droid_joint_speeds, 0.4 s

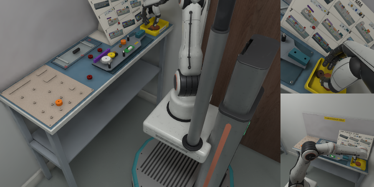R joints 53 21 91 23 58 -89, 529 -426 57, 0 -1 -100, 100 -1 0, 32, tips 21 40 176, 34 94 178, 9 93 178, -14 57 88, -31 57 78. Torso joints 384. Base. Camera -232 810 872, 40 -59 -70, -83 -56 0

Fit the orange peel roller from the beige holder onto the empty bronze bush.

[-0.13, -0.30, 0.21, -0.08, -0.08, 0.31, 0.76, 0.000, 0.000, 0.000, 0.000, 0.000, 0.000, 0.000, 0.003, 0.002, 0.000, 0.000, 0.007, 0.001, 0.000, 0.007, 0.000, 0.000, 0.000, 0.000]
